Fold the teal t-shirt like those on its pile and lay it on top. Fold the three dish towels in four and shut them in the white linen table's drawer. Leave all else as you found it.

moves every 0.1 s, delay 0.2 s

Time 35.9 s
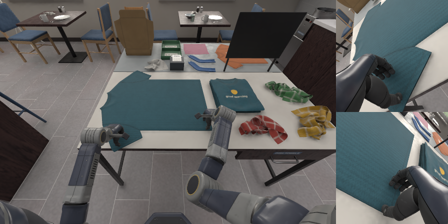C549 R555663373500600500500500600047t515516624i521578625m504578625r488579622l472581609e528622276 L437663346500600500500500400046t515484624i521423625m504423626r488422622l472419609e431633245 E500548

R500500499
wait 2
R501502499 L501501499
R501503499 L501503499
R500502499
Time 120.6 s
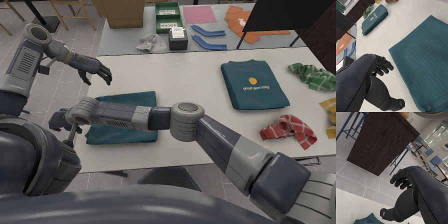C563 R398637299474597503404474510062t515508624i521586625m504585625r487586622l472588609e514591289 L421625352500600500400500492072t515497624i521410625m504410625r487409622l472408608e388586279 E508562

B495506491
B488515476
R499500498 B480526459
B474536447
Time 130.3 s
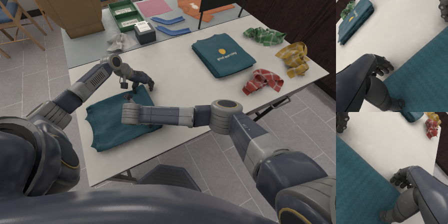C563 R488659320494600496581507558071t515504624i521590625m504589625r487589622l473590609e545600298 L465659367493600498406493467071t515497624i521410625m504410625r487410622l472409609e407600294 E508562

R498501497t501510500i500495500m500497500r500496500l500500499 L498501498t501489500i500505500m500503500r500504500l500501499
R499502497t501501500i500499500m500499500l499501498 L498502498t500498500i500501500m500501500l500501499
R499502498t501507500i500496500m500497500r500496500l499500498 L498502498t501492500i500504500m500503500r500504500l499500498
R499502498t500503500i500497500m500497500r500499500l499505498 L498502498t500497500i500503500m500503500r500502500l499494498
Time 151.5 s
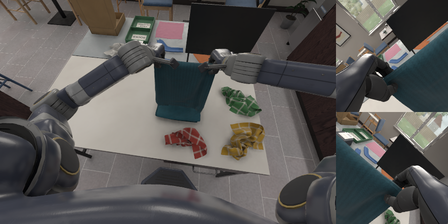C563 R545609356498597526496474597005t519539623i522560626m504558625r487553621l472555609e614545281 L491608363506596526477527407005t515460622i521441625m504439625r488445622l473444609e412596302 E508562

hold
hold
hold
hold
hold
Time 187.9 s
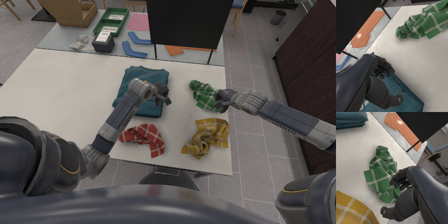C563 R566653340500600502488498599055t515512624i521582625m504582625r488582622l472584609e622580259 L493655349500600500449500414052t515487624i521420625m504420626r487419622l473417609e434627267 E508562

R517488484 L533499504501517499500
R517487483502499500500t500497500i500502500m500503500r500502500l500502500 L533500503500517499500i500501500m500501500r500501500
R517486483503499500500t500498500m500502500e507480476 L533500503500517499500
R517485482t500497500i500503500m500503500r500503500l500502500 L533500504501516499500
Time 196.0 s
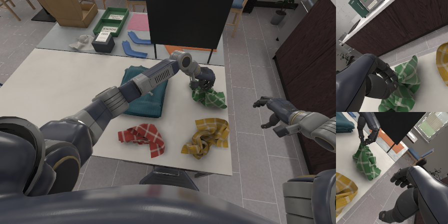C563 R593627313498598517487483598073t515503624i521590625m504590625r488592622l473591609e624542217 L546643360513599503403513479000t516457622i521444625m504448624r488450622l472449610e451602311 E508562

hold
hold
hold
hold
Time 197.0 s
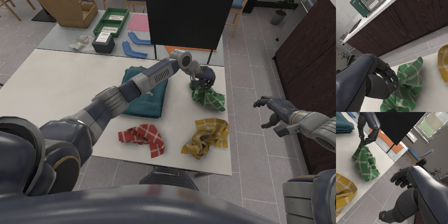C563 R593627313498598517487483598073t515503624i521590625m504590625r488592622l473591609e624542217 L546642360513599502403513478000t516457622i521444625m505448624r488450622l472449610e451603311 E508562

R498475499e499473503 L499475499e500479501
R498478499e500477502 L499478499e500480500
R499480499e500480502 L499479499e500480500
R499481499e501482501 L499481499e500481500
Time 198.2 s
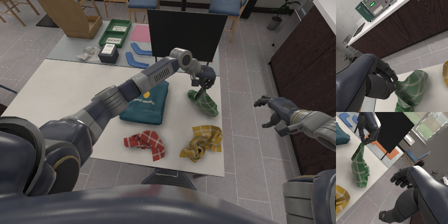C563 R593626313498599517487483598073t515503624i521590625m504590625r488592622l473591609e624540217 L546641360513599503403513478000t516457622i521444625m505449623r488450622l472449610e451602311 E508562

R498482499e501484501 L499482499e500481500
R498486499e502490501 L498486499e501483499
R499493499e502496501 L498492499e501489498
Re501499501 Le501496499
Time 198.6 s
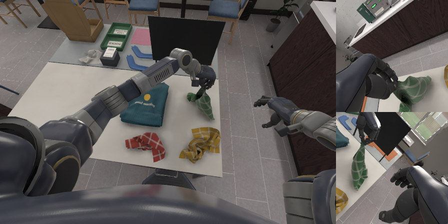C563 R593626313498599517487483598073t515503624i521590625m504590625r488592622l473591609e624539217 L546641360513599503403513478000t516457622i521444625m505449623r488450622l472449610e451601311 E508562

hold
L499499499
R498498499
hold
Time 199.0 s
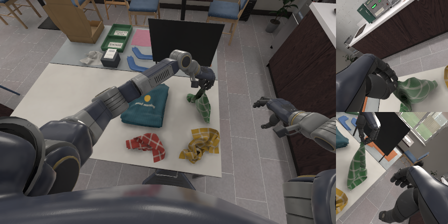C563 R593627313498598517487483598073t515503624i521590625m504590625r488592622l473591609e624542217 L546643360513599503403513478000t516457622i521444625m505449623r488450622l472449610e451602311 E508562

hold
L497492499501499498500
L495484499502497497500
L492477499502495496500
L490471499502494495500
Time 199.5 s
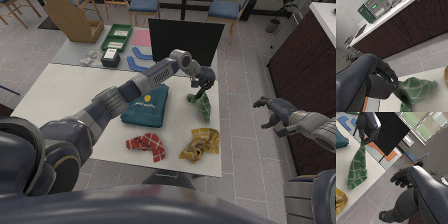C563 R593627313498598517487483598073t515503624i521590625m504590625r488592622l473591609e624541217 L546641360514599503404514478000t516457622i521444625m505449623r488450622l472449610e450602310 E508562

L489468500502494495500
L489468499502494495500
L490469499502494495500e488498499
L490469499502493495500e489498500
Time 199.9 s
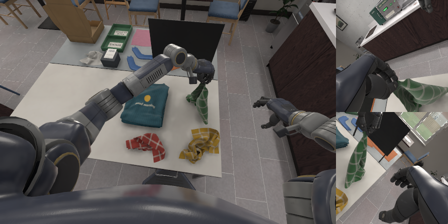C563 R593627313498598517487483598073t515503624i521590625m504590625r488592622l473591609e624541217 L543630360520598508407522471000t516456622i521444625m505449623r488450622l472449610e444603309 E508562

L490468500502493494500e491499500
L490469499502494494500
L490468499502494495500
L490469499502494495500
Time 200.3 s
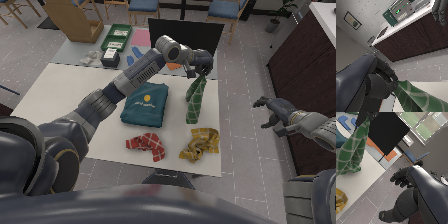C563 R593627313498599517487483598073t515503624i521590625m504590625r488592622l473591609e624541217 L539616360527595513413530462000t516456622i521444625m505449623r488450622l472449610e439603308 E508562

L490469499502494495500
L490470499502494495500
L492475499502495496500
L494482499502496497500r500501500
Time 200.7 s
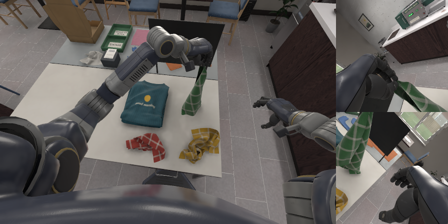C563 R593627313498598517487483598073t515503624i521590625m504590625r488592622l473591609e624541217 L536603361533592519419538455000t516456622i521444625m505449623r488450622l472449610e437603308 E508562

L496490499
hold
hold
L499500499
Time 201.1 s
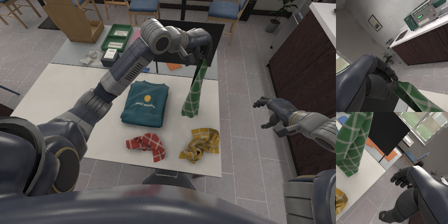C563 R593627313498598517487483598073t515503624i521590625m504590625r488592622l473591609e625541217 L533595361536590523424543451000t516456622i521444625m505449623r488451622l472449610e436603308 E508562

hold
hold
hold
hold
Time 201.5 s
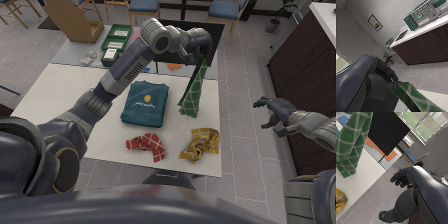C563 R593627313498598517487483598073t515503624i521590625m504590625r488592622l473591609e624541217 L533595361536590523424543452000t516456622i521444625m505449623r488451622l472449610e436603308 E508562

hold
hold
hold
hold
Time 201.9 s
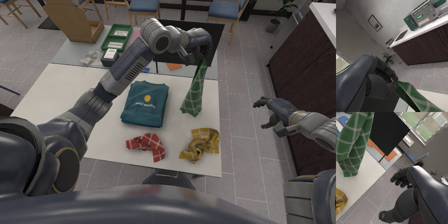C563 R593627313498598517487483598073t515503624i521590625m504590625r488592622l473591609e624541217 L534595361536590523424543452000t516456622i521444625m505449623r488451622l472449610e436603309 E508562

hold
hold
hold
hold
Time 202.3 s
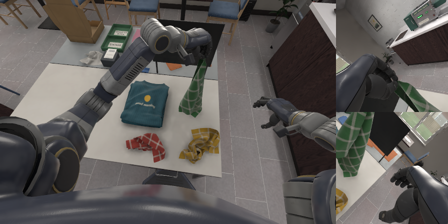C563 R593627313498598517487483598073t515503624i521590625m504590625r488592622l473591609e624541217 L534595361536590523424543452000t516456622i521444625m505449623r488451622l472449610e436603308 E508562

hold
hold
hold
hold
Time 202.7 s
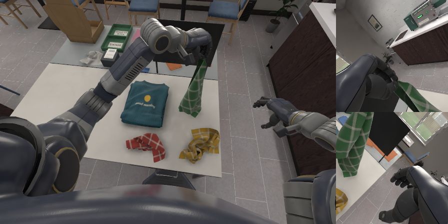C563 R593627313498598517487483598073t515503624i521590625m504590625r488592622l473591609e624541217 L534595361536590523424543452000t516456622i521444625m505449623r488451622l472449610e436603308 E508562

hold
hold
hold
hold
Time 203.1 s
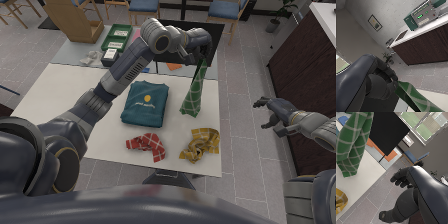C563 R593627313498598517487483598073t515503624i521590625m504590625r488592622l473591609e624541217 L534595361536590523424543452000t516456622i521444625m505449623r488451622l472449610e436603309 E508562

hold
hold
hold
hold
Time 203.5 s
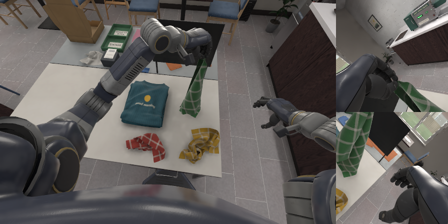C563 R593627313498598517487483598073t515503624i521590625m504590625r488592622l473591609e624541217 L534595361536590523424543452000t516456622i521444625m505449623r488451622l472449610e436603309 E508562

hold
hold
hold
hold
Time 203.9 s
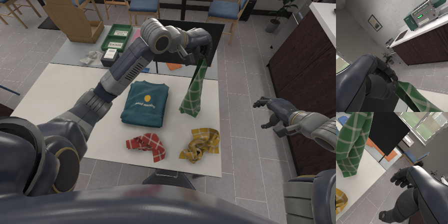C563 R593627313498598517487483598073t515503624i521590625m504590625r488592622l473591609e624541217 L534595361536590523424543452000t516456622i521444625m505449623r488451622l472449610e436603309 E508562

hold
hold
hold
hold
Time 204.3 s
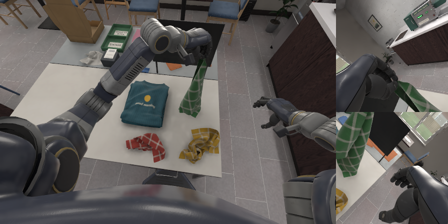C563 R593627313498598517487483598073t515503624i521590625m504590625r488592622l473591609e624541217 L534595361536590523424543452000t516456622i521444625m505449623r488451622l472449610e436603309 E508562

hold
hold
hold
hold
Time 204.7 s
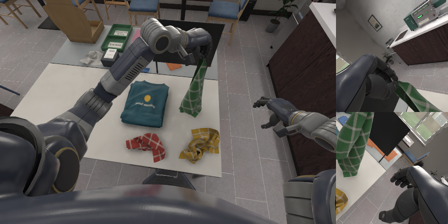C563 R593627313498598517487483598073t515503624i521590625m504590625r488592622l473591609e624541217 L534595361536590523424543452000t516456622i521444625m505449623r488451622l472449610e436603309 E508562

hold
hold
hold
hold
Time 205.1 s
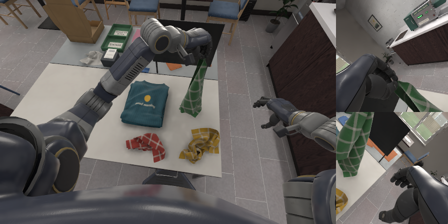C563 R593627313498598517487483598073t515503624i521590625m504590625r488592622l473591609e624541217 L534595361536590523424543452000t516456622i521444625m505449623r488451622l472449610e436603309 E508562

hold
hold
hold
hold
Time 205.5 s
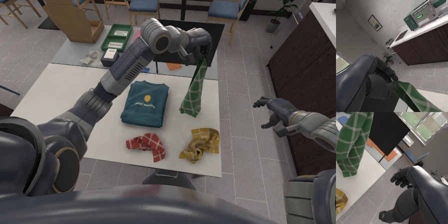C563 R593627313498598517487483598073t515503624i521590625m504590625r488592622l473591609e624541217 L534595361536590523424543452000t516456622i521444625m505449623r488451622l472449610e436603309 E508562

hold
hold
hold
hold
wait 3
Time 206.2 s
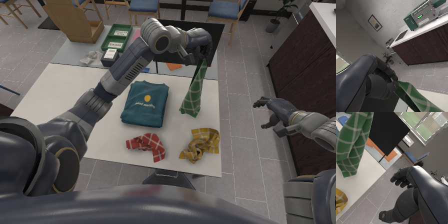C563 R593627313498598517487483598073t515503624i521590625m504590625r488592622l473591609e624541217 L534595361536590523424543452000t516456622i521444625m505449623r488451622l472449610e436603309 E508562

hold
hold
hold
L499499499499497500500
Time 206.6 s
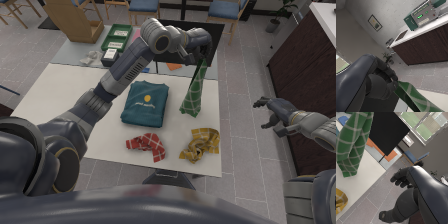C563 R593627313498598517487483598073t515503624i521590625m504590625r488592622l473591609e624541217 L534595361536590523424543452000t516456622i521444625m505449623r488451622l472449610e436603309 E508562

L499498499499494500500
L499497499498491500500
L499497498498488500500
L499497498498487501500e507497503
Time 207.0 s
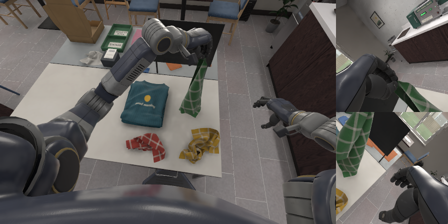C563 R593627313498598517487483598073t515503624i521590625m504590625r488592622l473591609e625541217 L534594361534591524427542446000t516456622i522444625m505449623r488451622l472449610e437603309 E508562

L499498498497487501500
L499498499497487500500
L500498499497488500500
L499497499498488501500
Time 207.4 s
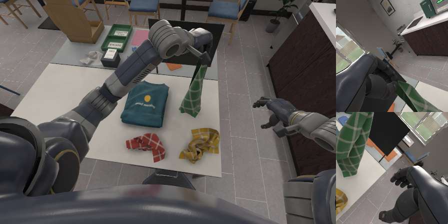C563 R593628313498598517487483598073t515503624i521590625m504590625r488592622l473591609e625542217 L534594361529592526438539431000t515456622i522444625m505449623r488451622l472449610e441602310 E508562

L499497499498487501500
L499498498497487501500
L499498499497487501500
L500497499498487501500
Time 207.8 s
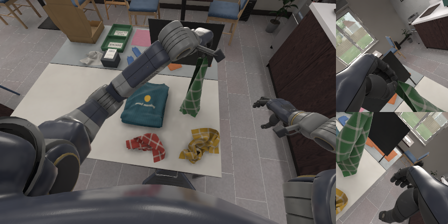C563 R593628313498598517487483598073t515503624i521590625m504590625r488592622l473591609e625542217 L534593361523593527453535419000t515456622i522444625m505449623r488451622l472449610e446601311 E508562

L500497499498488501500
L499498499497488501500i499510497
L499498499497487501500e514490506
L499497498497487501500
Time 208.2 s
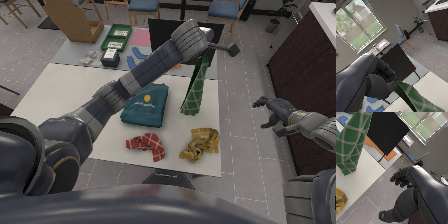C563 R593628313498598517487483598073t515503624i521590625m504590625r488592622l473591609e624542217 L534593361516595527469531410000t515456622i522444625m505449623r488451622l472449610e453598313 E508562

L499497498497488500500t502490496
L499497499498488500500m500502500
L499498499498487501500t502490496
L499498499497487501500
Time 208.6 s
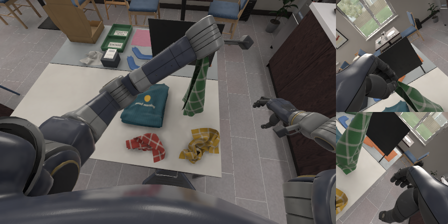C563 R593627313498598517487483598073t515503624i521590625m504590625r488592622l473591609e624542217 L534592361510596525487526404000t515455622i522445626m505449624r488451622l472449610e459594315 E508562

L500498499497487501500t502489496i499510496l500501500
L499498499497487501500r500501500
L499497499498488501500
L499497500498488501500
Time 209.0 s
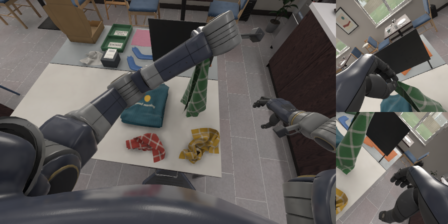C563 R593627313498598517487483598073t515503624i521590625m504590625r488592622l473591609e624542217 L534591361504597522506522403000t515455622i522445626m504449624r488451622l472449610e466590316 E508562

L499498499497487500500m500503499
L499498499497487500500
L499498499497488501500
L499498499498490501500r500497500l500497500
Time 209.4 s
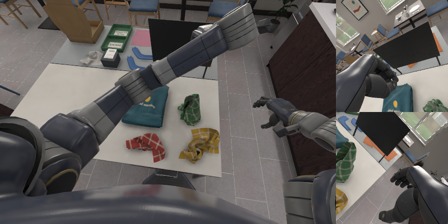C563 R593627313498598517487483598073t515503624i521590625m504590625r488592622l473591609e624542217 L534590361499598519525518405000t515454622i522447625m504449625r488452622l472450610e473586315 E508562

L502497498499492500500e503477508
L501498498498493500500e489455520
L495499501498492501500t501496498i499505498m500501499e488456517
L494499501498492500500t501504501i499501500m500499500e497473507
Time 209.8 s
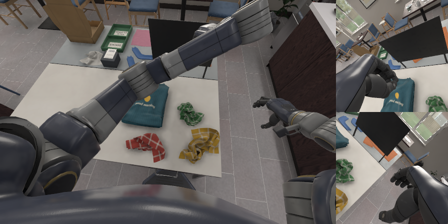C563 R593627313498598517487483598073t515503624i521590625m504590625r488592622l473591609e624542217 L535590361496599515538516409000t515454622i522447625m504449625r488449621l472447609e478580316 E508562

Li500501500e500488502
hold
L499499499500500500500t500501500
hold
